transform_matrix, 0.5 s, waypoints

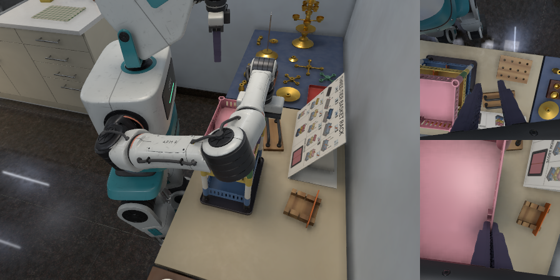R 415 -69 306, 0 0 -100, 96 -27 0, 2. L 289 220 442, 0 0 -100, 0 100 0, 30. Base. Camera 316 -692 969, -6 68 -73, 100 3 -5
right matrix: 0.273 0.962 0.003 0.415 0.962 -0.273 -0.001 -0.069 0.000 0.004 -1.000 0.306; gripper: 0.002
left matrix: -1.000 0.004 -0.001 0.289 0.004 1.000 0.000 0.220 0.001 0.000 -1.000 0.442; gripper: 0.030
base: 0.000 0.000 0.000

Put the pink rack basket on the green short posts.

right matrix: 0.273 0.962 -0.002 0.415 0.962 -0.273 -0.004 -0.069 -0.005 0.000 -1.000 0.301; gripper: 0.027
